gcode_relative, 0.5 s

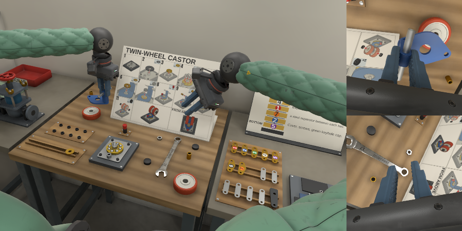R 716 -266 189, 13 59 -79, 81 40 43, 22. L 878 57 125, 0 0 -100, 34 94 0, 16. Base. Camera -45 -251 665, 83 3 -56, 8 -100 6

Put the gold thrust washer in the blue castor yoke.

T1 G91 G1 X-19.6 Y108.5 Z-74.2 A23.6 B24.2 C-16.6 S22.3
T2 G91 G1 X-86.3 Y-47.1 Z0.4 A0.2 B-0.3 C47.5 S8.6
